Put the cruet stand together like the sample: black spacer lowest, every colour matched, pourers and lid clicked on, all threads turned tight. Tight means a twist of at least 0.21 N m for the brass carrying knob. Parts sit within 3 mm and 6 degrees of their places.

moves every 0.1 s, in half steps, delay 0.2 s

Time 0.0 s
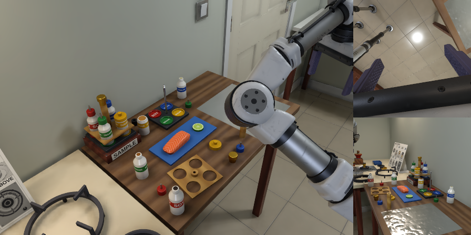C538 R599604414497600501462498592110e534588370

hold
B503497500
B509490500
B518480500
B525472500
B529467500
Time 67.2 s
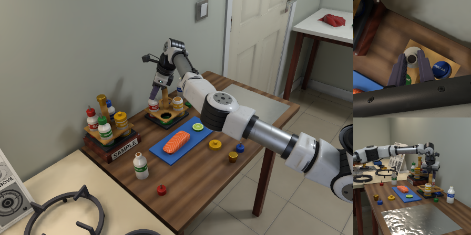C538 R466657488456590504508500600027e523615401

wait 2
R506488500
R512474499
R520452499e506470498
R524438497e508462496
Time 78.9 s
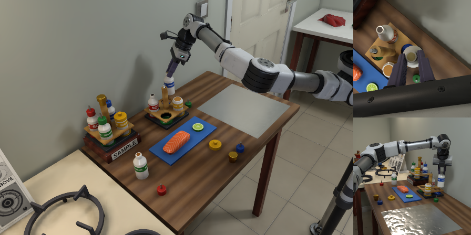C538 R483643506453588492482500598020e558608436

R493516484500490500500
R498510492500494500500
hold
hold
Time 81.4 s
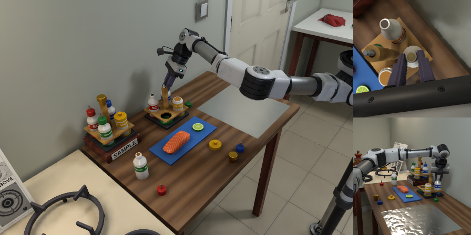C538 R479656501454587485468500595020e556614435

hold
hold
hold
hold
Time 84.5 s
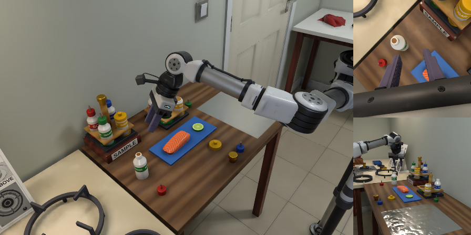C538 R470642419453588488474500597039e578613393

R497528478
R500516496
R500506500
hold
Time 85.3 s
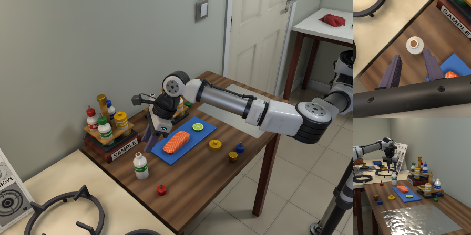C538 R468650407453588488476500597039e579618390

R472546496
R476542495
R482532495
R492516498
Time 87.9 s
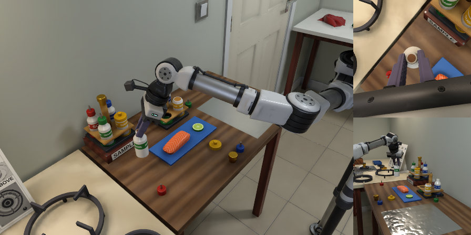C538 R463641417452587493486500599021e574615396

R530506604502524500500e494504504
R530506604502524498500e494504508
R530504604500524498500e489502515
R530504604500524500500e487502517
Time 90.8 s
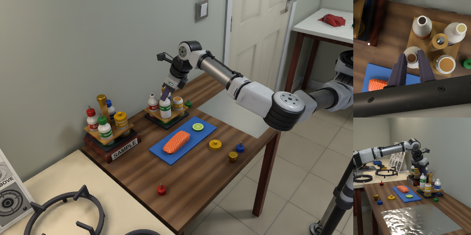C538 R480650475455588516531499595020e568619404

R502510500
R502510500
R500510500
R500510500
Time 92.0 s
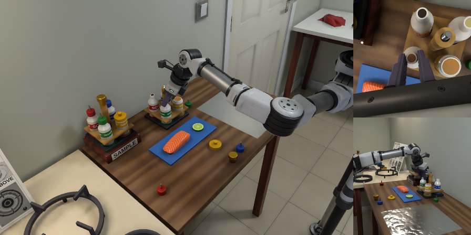C538 R480657475455588516531499595020e568623403

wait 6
R500500502
hold
hold
hold
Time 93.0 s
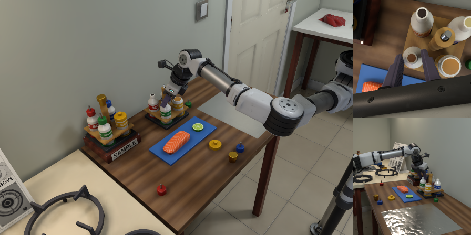C538 R480657475455588516531499595031e568623403

R506490498e504490496
R514476495e508482492
R529462486500498500500e517476481
R545458477500494500500e526478468
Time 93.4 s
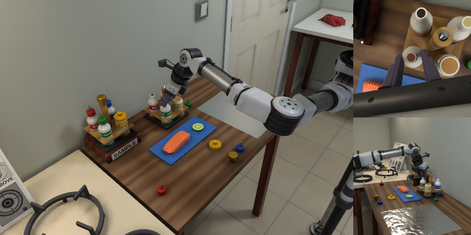C538 R481655475455588516531499595031e568623403

R564478462500488498500e539486452
R577508449500482498500e551496439
R585528441500480498500e558504434
R587532439500478496500e560510436
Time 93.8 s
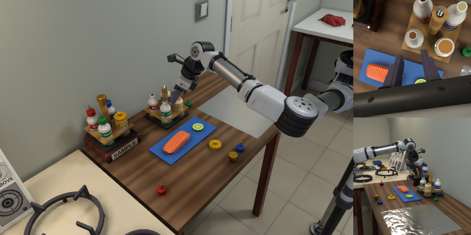C538 R492650469454588513525499597031e574618396

R587534439500478496500e563512440
R587534439500478496500e567510444
R589534439500478496500e571508448
R587534439500478496500
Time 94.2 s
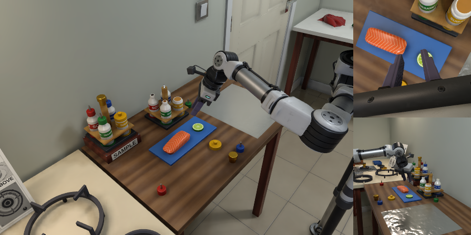C538 R510656456454588505510499600031e587620383

R581532443500478498500
R573528450500480498500
R554520463500486496500
R533514478500492498500
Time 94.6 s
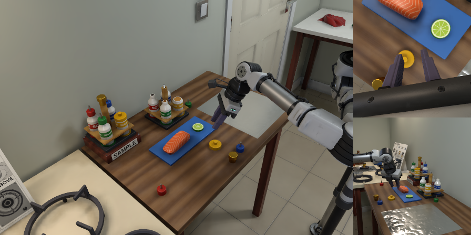C538 R528663444454589497493499600031e602623372

R515508489
hold
hold
hold
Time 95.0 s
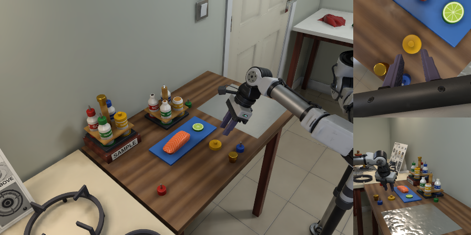C538 R534666440455589495488500599031e610625368

R494506500500500498500
R488516499e494496502
R482530497e490506505
R478538497
R476544497498500500500
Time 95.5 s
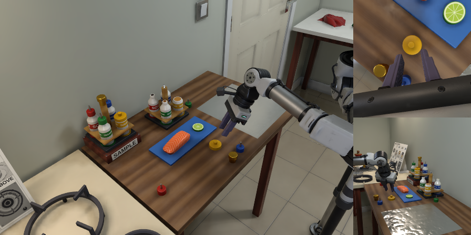C538 R533667440456590495488500599031e609625369

R478542497
R484534499
R490524501
R494512500
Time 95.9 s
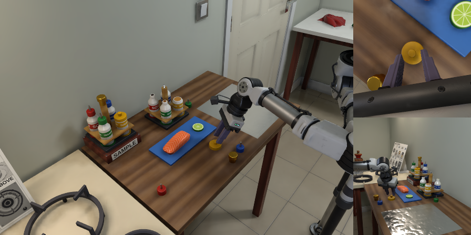C538 R529675439457590494488501599031e606629370

hold
hold
R500498500500500500475
hold
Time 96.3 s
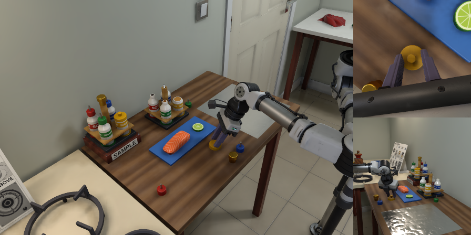C538 R527679439456590494488501599031e605631370

R500500500
hold
hold
hold
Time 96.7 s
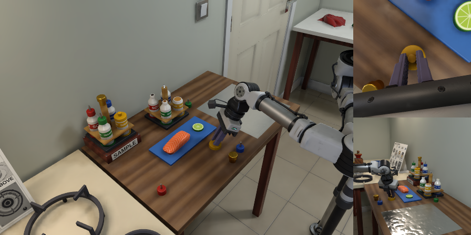C538 R527679439456590494488501599016e605630370

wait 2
R500488500
R500472500
R500454500
R496442502500502500500
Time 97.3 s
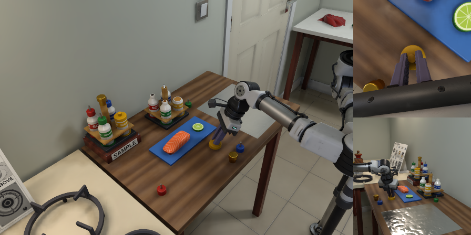C538 R527677439456590494488501599013e605630370

R485442521502506500500
R474448542500510500500e461470522
R460452564500514500500e440466538
R450454577500516500500e429470548
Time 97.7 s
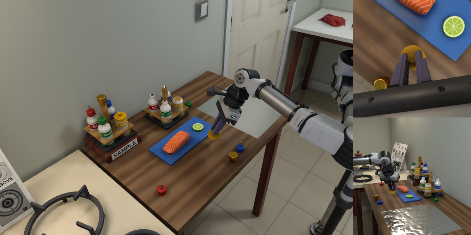C538 R525666442456590496491500600013e604625371

R447456585500516500500e425472556
R447460587500516502500e429476560
R447460587500518502500e434478564
R447460585500518502500e438482566
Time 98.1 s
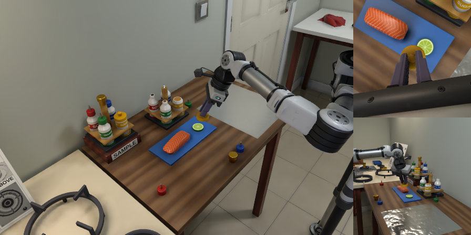C538 R514656458457590501503500600013e589618381

R447466585500518500500e442486568
R447476583500516500500e446486571
R452498575500514502500e455500561
R462518562500512502500e465512548
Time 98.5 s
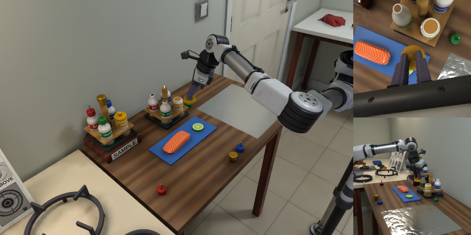C538 R503648477457590506516500599013e575614395

R478530537502508502500e479518525
R491530515e492516506
R498516502
R500506500
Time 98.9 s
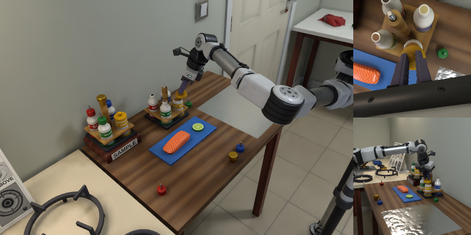C538 R496652488457590510523500597013e567615406

hold
hold
R494502500
R488504501
R482506503
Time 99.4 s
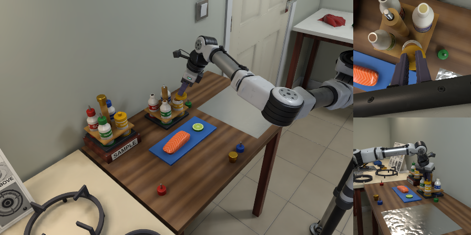C538 R496654488457590510523500597013e567617406

R482508503
R490510503
R496514500
R498516500
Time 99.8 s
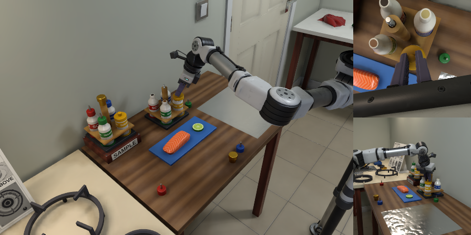C538 R493654488457590510523500597013e566617408

R498518500
R500518500
R502524500
R502530500
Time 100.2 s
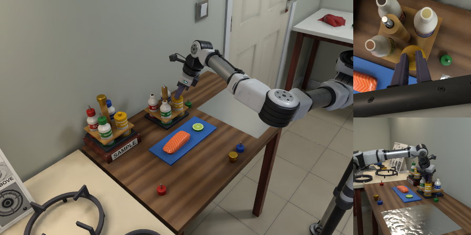C538 R492658488457590511523500597013e566619408

R500536500
R500538500
R500534500
R500528500
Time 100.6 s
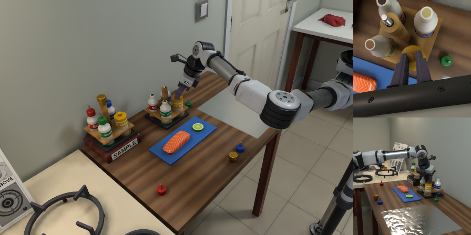C538 R492658488455588511523500597014e566620407

R500520500
R500510500e500494502
R500504500
R500502500
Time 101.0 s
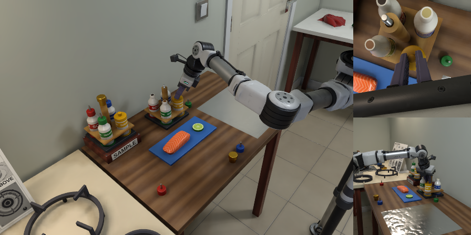C538 R492658488455589511523500597014e566620407

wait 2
R502502500500500498511
hold
R500502500
hold
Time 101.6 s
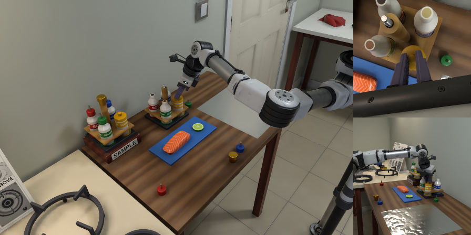C538 R492658488457590511523499597014e566619407

hold
hold
R502494500
R508482498
R515468489
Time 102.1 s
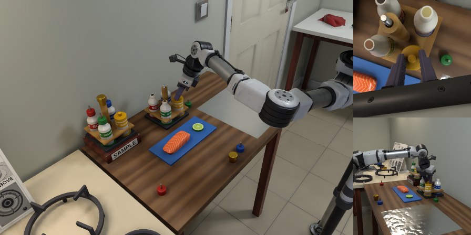C538 R492658488457590511523499597025e566619408

R521454479500498500500
R515460455500492500500
R504484424500486502500e533488454
R492506402500484502500
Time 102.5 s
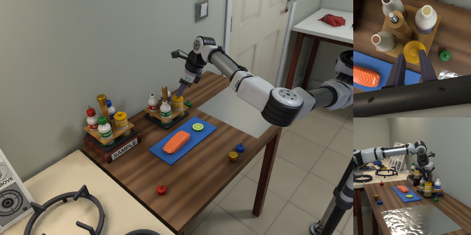C538 R495652486457590510523499597025e568616405

R488516393500482500500
R486518391500480500500
R485518389498480502500e541510452
R485518389498480502500e541506455
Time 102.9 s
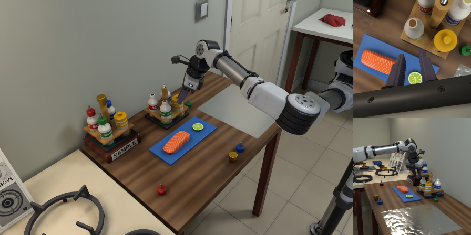C538 R495651467455589505511500599025e575617395

R487516389498480500500e538508462
R487516389500480500500e538512464
R485518389500480502500e536512468
R486518391500480502500e532514472
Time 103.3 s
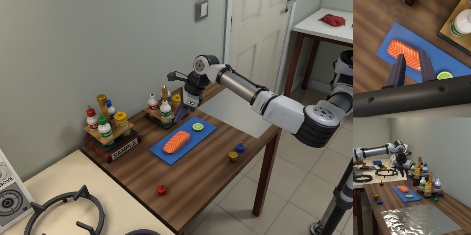C538 R492655443454589498496500600025e584619385

R488516391498480502500e529512476
R487516389498480502500e527512478
R487516389498480502500e527510480
R488516395500480502500e521508485
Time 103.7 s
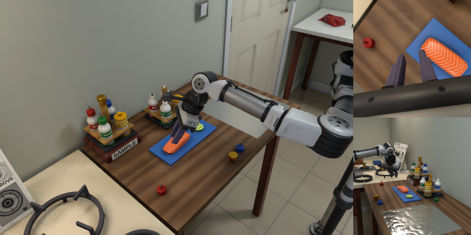C538 R489658420454588491482500598025e591622379

R488516403500482500500
R491514420498486500500
R495508444498490502500
R496502470
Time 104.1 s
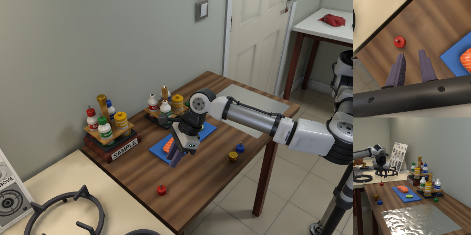C538 R487661400455588485469500595025e596624375

R497500488500498500500
hold
hold
hold
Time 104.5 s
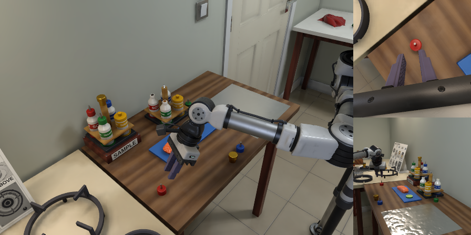C538 R485663389456588482463500593025e597625375

R494508502
R488518505
R480532503
R476540499
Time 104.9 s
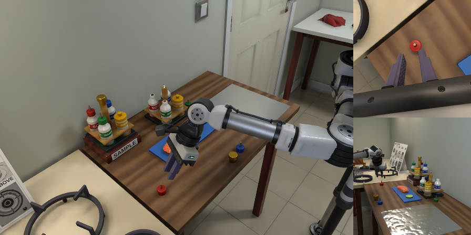C538 R485664389456588482463500593025e596625375

R476546493
R478544493e486518509
R484536493e490514507
R488524495e492510502
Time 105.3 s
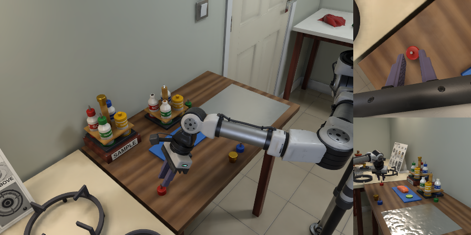C538 R480673389456588482463500593025e593630377

R494514498
hold
hold
R500498498500500502476
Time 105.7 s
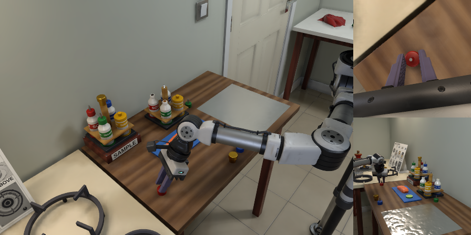C538 R477677388456588482463500593025e591632378

hold
R500500500
hold
hold
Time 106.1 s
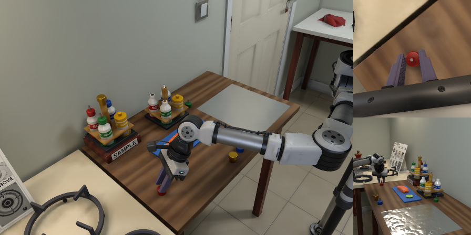C538 R477677388455588482463500593023e591632378

hold
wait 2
R500488500
R498474506
R498458528500504500500
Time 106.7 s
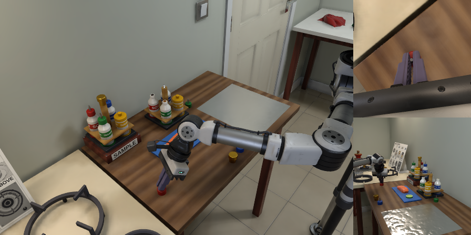C538 R477677388455588482463500593006e591632378

R495452554500508500500
R495454578500512498500
R494458595500516498500e477470521
R492460603500518500500
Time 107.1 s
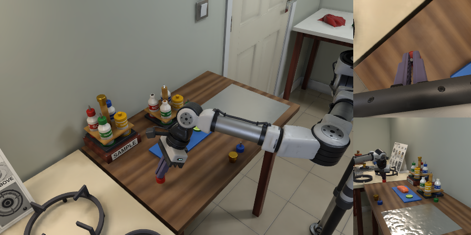C538 R477668396454588484467500594006e590629379

R492462605500518500500
R492462605500518500500
R492462605500518500500
R492462605500518500500e468476538
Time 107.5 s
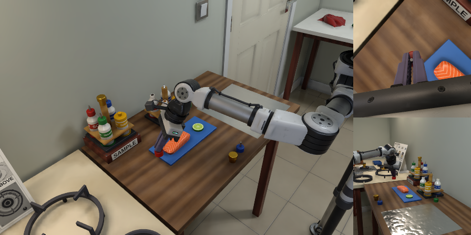C538 R475660418453588490479501598006e584623385

R492462603500516500500e466476542
R492460603502516500500e469476544
R492460605502518500500
R492460605500518500500
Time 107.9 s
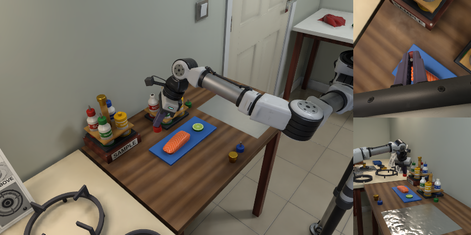C538 R474652437452588495491501600006e576619393

R494462603500518500500
R494462603500518502500
R492462603500516502500e470476564
R494466601500516500500e470478568
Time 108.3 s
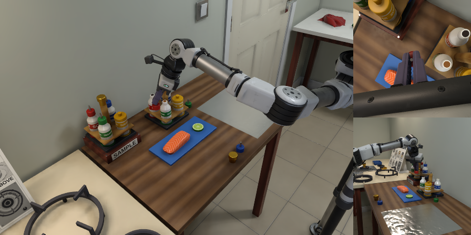C538 R472644459452588502504500600006e569615404

R494474595500516500500e476484564
R496504572500512500500
R497534548500508500500
R497544522
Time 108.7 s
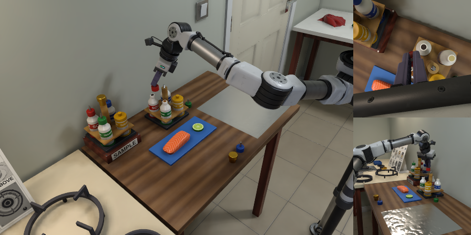C538 R470637483453588508517500598006e562611418

R500536508
R502518500
hold
hold
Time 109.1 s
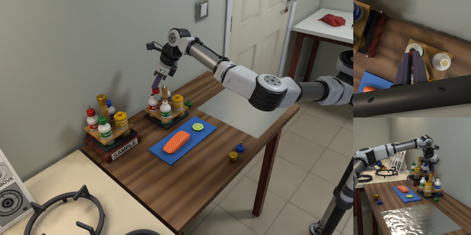C538 R470645487453588509519500598006e560614421

R492502500
R486504501
R484506503502500502500
R484506503
R486508503
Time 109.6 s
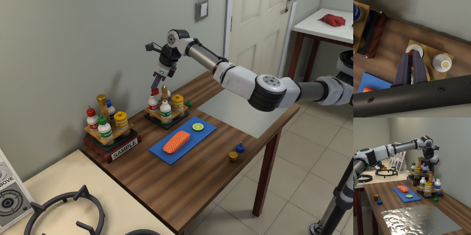C538 R469645487453588509520500598006e560615422

R490512503
R496514500
R500514500
R502516500
